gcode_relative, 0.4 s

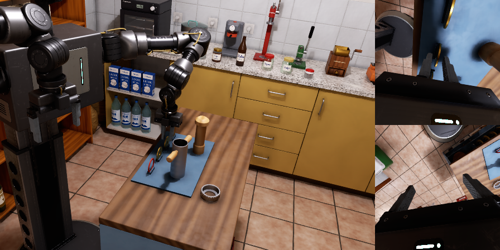R 346 -173 341, 0 0 -100, 0 100 0, 110. L 319 359 66, 0 0 -100, 94 33 0, 24. Camera 1050 -615 825, -47 73 -49, 80 59 9

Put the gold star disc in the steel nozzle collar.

T1 G91 G1 X0.0 Y-0.1 Z0.0
T2 G91 G1 X0.7 Y-0.1 Z0.2 A0.0 B0.0 C0.0 S0.3
